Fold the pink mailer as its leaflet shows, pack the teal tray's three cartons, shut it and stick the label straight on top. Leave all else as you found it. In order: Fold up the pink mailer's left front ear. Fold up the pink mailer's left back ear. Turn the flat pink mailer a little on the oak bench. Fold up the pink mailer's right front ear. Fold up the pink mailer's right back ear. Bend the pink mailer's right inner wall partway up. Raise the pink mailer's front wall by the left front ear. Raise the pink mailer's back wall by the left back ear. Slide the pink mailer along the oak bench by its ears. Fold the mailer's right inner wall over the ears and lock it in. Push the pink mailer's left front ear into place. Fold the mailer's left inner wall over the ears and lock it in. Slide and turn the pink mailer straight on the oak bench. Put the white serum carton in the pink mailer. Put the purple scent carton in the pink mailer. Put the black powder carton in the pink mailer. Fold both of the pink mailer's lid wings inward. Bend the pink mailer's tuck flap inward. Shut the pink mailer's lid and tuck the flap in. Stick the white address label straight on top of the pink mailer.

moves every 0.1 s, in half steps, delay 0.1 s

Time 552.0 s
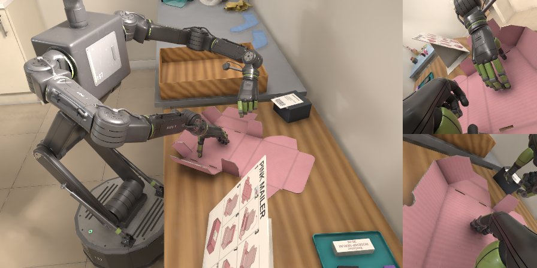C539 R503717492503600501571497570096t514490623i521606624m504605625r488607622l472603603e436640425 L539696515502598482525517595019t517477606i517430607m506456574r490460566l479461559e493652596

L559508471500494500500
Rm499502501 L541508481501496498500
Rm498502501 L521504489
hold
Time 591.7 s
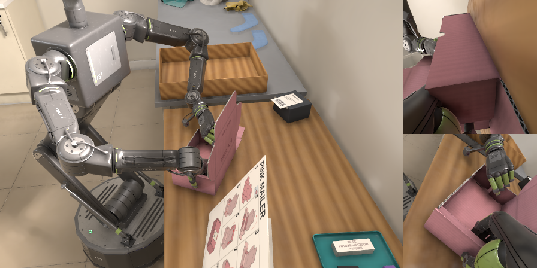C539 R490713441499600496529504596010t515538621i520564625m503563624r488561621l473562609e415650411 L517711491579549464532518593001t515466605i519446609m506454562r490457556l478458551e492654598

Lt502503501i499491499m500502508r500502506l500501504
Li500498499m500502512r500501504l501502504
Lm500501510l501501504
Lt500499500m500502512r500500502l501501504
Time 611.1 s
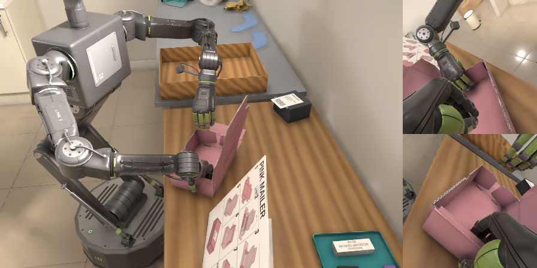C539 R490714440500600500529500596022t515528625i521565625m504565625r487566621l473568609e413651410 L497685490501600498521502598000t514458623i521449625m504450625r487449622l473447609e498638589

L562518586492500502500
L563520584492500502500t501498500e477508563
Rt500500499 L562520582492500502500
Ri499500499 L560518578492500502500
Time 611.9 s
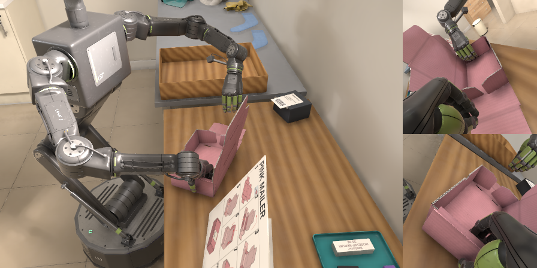C539 R490714441500600500529500596023t515527624i520566625m504565625r487566621l473568609e413652411 L522693523497599486520514597000t514459624i521449625m504451625r487449622l473447609e489644613

Rt501516496i500492498m500496499 L497498498500500500500
Ri500492498 L497496498
Rt501508498l500499500
Ri500492498m500498500r500499500l499498500 Lt501506501i500492502m500503497r501501499
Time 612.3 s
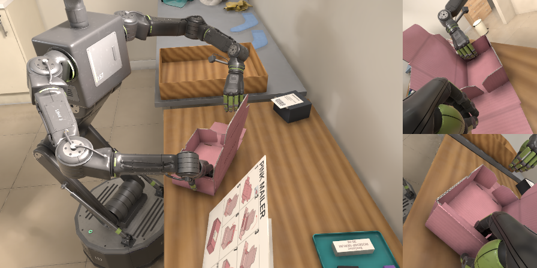C539 R490714441500600500529500596010t515537622i521563624m504562624r487561621l473563609e413652411 L523693524497599486520514597000t514459624i521449625m504451625r487449622l473447609e488644614

Lt500520503i500475504m501511483r502510490l502503498
Rt501505499m500498500r500498500 Lt499537503i499457501m502511464r503517469l508515483
Rt501506498l500499500 Lt500545498i496459497m502502458r502511454l509518464
Rt501507498m500498499r500498500l500499500 Lt501534496i495472495r500498460l503508458
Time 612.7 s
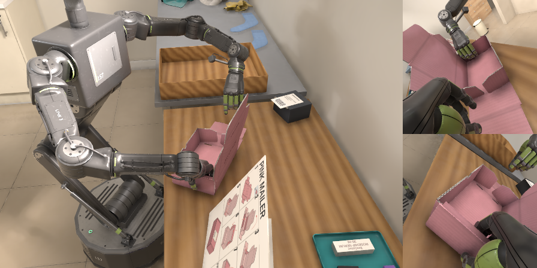C539 R490714441500600500529500596008t515537622i521561624m504560624r487559621l472561609e413652411 L523693524497599486520514597021t514478627i521423629m505462605r490461608l477453604e488644613

Ri500493498l500498500 Li495487496m500496489r499494479
Lm500498497r500497493
Lm500498497r500499497l500500497
R497492501t501504499i499496499m500499500 L499502502t500493501i500506501l500499497
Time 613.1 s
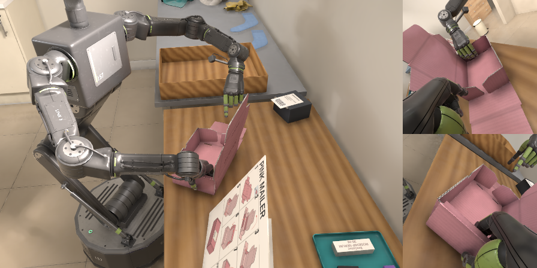C539 R490714441500600500529500596006t515538622i521560624m504559624r487558621l472559609e413652411 L523693524497599486520514597069t515511623i515397625m506458577r490460568l479462563e488644613

R496472502506502499500t501501501i499498500m500500501 L503520507t500489501i500511500
R496450502509506496500t501498501i500498500r500499500 L507538511500502500500t500487501
R498438503507506497500l500499500 L509552515t500489496i500505498
R500432507504506498500r500498500l500498500 L511556516500502500500t500489490i500508487
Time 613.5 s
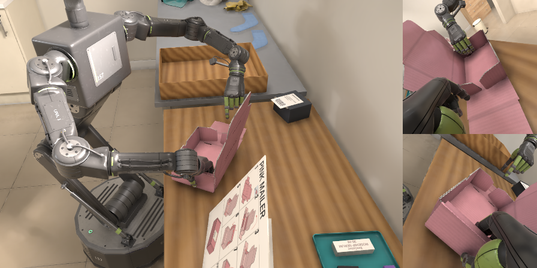C539 R489709441501600503531496595009t515536623i521561625m504560625r487558621l472559609e412650409 L524698525497599486521514597053t515501624i515410626m507456574r490459566l479461560e488646613

R504434524503512499500t500501500i500498500 L509550515500502500500t501488483i501512482
R508442540504518498500t499501500i500499500r501500500e498476492 L507536511t500492488i501509485e501510491
R512462560508526495500t500501500 L503518507t500495492i500502493
R515482571510532495500t500501500r500499500 Lt499497499i499501501l500500499
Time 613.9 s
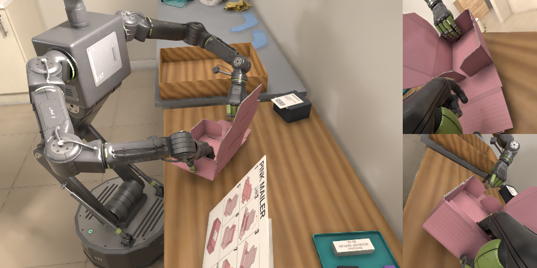C539 R491695446503600506539493592011t515533624i521560625m504560625r487557622l472557609e410645407 L527709528496599486522514597032t516486610i516422609m507456574r490459566l479461560e487651612

R516490576511534493500t500501500r499500500 Lt500492498i500506499m500500497r500500498l500500497
R516490572513532491500i500499500 Lt500499500i501503499m500500499r500501500l500500499
R513490565511530493500r500499500 Lt500496498i501505497m500500498r500500498l500500499
R511492554509524494500m500501501e508496503 Lt500504499i499495500m500500502r500500501l500500502
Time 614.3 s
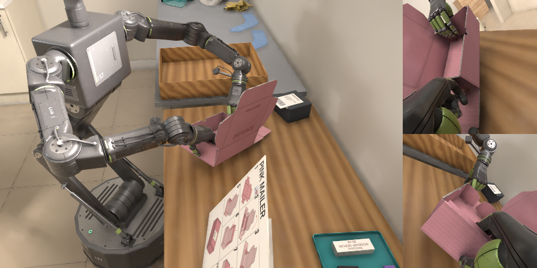C539 R495692462510599512559484579014t515531625i521560625m504560625r487558622l472558609e409646407 L527709528497599486522514597024t516480607i516427607m507456572r490460565l479461558e487650612

R506494532506514494500l500499500 Li499494501
Rt501505499i500501500 Li499493501
Lt500501500
R497496498r500498499
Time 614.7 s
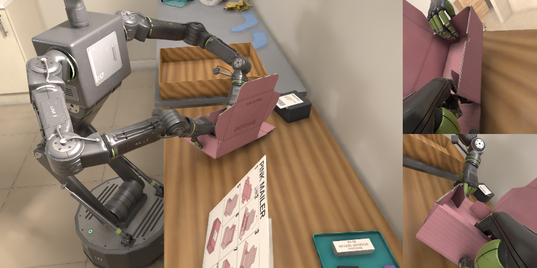C539 R497691470514598515567479571016t514529625i521560625m504561626r487557622l472560610e410645407 L527709528497599486522514597030t516483607i516421608m507456574r490460566l478461560e487651612

hold
Li500501500
R497496501 L497498498
R496496500
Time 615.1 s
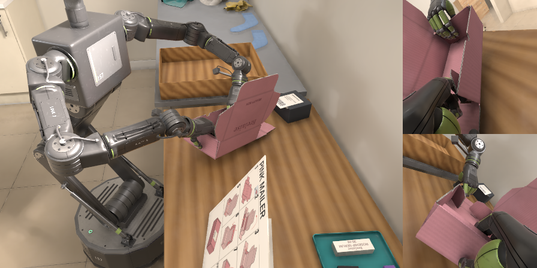C539 R497691469514598515567479571017t514529625i521561626m504561626r487557622l473560610e410645407 L527709528496599486522514597030t516483607i516421608m507456574r490460566l478461560e487651612

L497498498i500501500
Li500501500
Li500502500
hold
L499488502
L500468504
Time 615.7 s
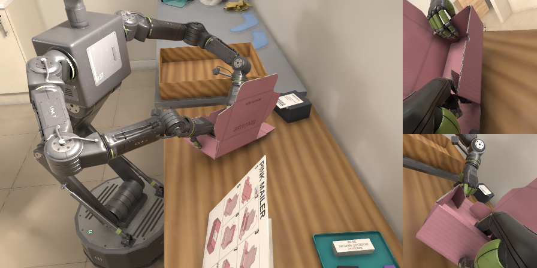C539 R497691469514598515567479571017t514529625i521561626m504561626r487557622l473560610e410645407 L527709528497599486522514597029t516483607i516423608m507456574r490460566l478461560e488651611

L501446506
L502430508
R495500490500498500500r500499500 L501430510
R492508471496488502500 L500440507
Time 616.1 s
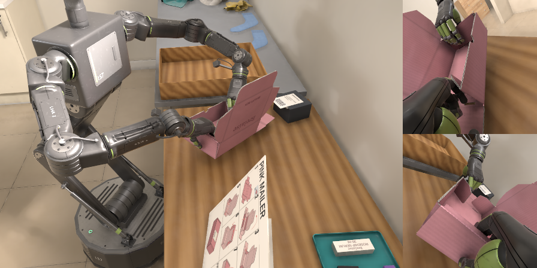C539 R497691469515598515567479571016t514529625i521561626m504561626r487557622l472559610e410645407 L527699529497599486522514597029t516483607i516423608m507456574r490460566l478461560e488647614

R489516458493480503500 L500458504
R487518454493478503500
R486518451493478503500l500499500 L498494499
R488516452492476505500t499502499r501499499
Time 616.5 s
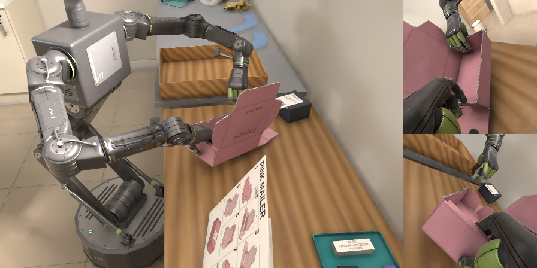C539 R495694461511599513558483579015t515531625i521562626m504561626r487557622l472558609e408647406 L528691530497599486522514597029t516483607i516423608m507456574r490460566l478461560e488644615

R487516454494476506500
R487516454495476504500
R487520454493478503500
R488522459491480504500
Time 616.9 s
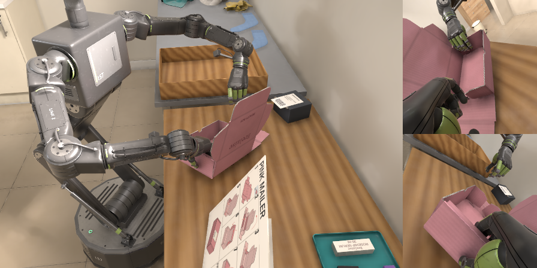C539 R492699451505599510544489589015t515531624i521562626m504561626r488556621l472557609e409648407 L527691530497599486522514597029t516483607i516423608m507456574r490460566l478461560e488644615

R490526468491484504500e517496506
R492532476491488504500
R493534484491494504500
R494536491493496503500
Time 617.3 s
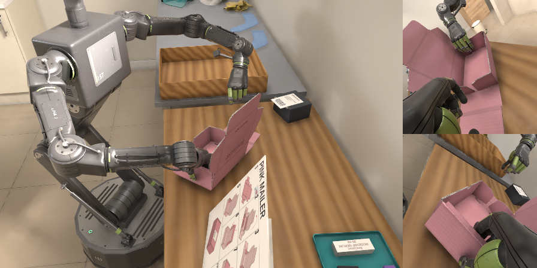C539 R490705443502600504532496595015t515531624i521562626m504561626r488556621l472557609e411648408 L527691530497599486522514597029t516483607i516423608m507456574r490460566l478461560e488644615

R494532494494498501500t500502500r500501500
R497524498
R498514499
R497508501
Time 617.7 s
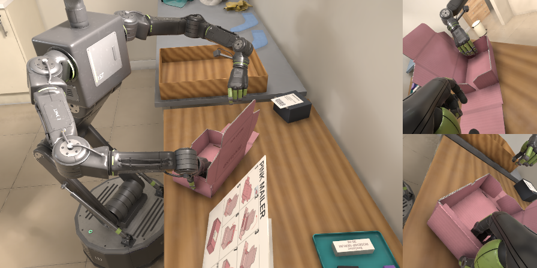C539 R489712441500600500531500595015t515531625i521562626m504561626r488556621l472557609e412651410 L527691530497599486522514597029t516483607i516423608m507456574r490460566l478461560e488644615

Rr500501500
hold
R499498502500498500500
hold
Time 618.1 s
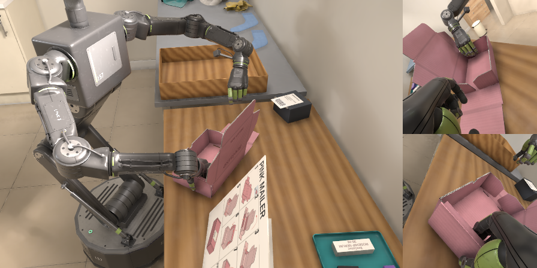C539 R489713441500600500531500595015t515531625i521562626m504561626r488557621l472557609e412651410 L527691530497599486522514597029t516483607i516423608m507456574r490460566l478461560e488644615

R497498501500500500500
R497500501500504500500
R496498500500514500500t500501500i500499500
R494498501500522500500t500498500i500502500m500502500r500502500l500502500
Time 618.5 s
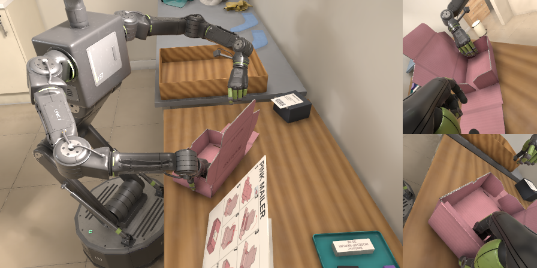C539 R489713441500600500531500595015t515531625i521562626m504561626r488557621l472557609e412651410 L527691530497599486522514597029t516483607i516423608m507456574r490460566l478461560e488644615

R493498500500524500500t500496500i500504500m500504500r500504500l500504500
R493498500500522500500t500493500i500507500m500508500r500509500l499509500
R496498500500514500500t500487500i500515499m500514500r500516500l500515500
R497498501t500490500i500515499r500514500l500513500
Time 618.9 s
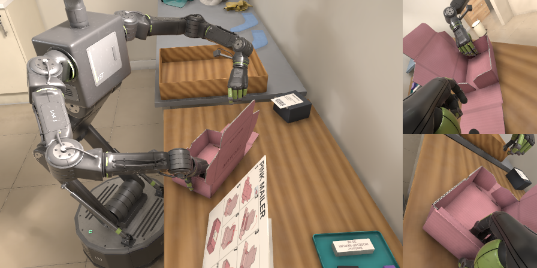C539 R488713442500600500547500588023t515527625i521566626m504565626r488562621l472562609e408651407 L527691530497599486522514597029t516483607i516423608m507456574r490460566l478461560e488644615

Rr500509500l500512500
Ri500501500m500503500r500504500l500507500
Ri500496500m500502499
hold
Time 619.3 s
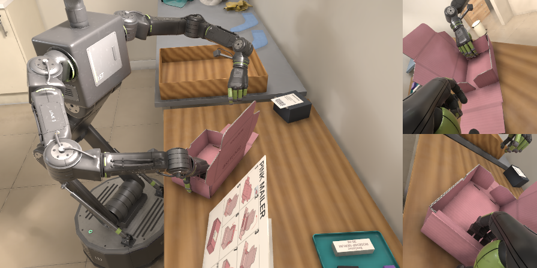C539 R488713442500600500549500587046t515517625i521580625m504577626r488576621l472578610e407651407 L528691530497599486522514597029t516483607i516423608m507456574r490460566l478461560e488644615

hold
Rm500499500
Li500499500
Ri499498501 Lt501502505i500496506m499500505r500500502
Lt502510513i501487515m499497523r500501515l501502506
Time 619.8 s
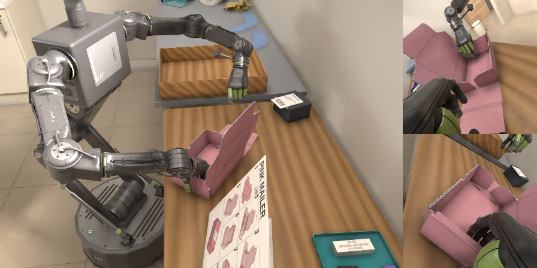C539 R488713442500600500548500587045t515517625i521577625m504577625r488577621l472579610e407651407 L527691530497599486522514597029t516483607i516422608m506456575r490460566l478461560e488644615

Lt499519516i502478515m498474543r498490540l501498529
Lt499524510i504481509m498449543r497457552l497472546
Ri500499499 Lt501518504i504490503m499443525r496433536l492444537
Lt500509500i503496500m500468506r499452514l492440512
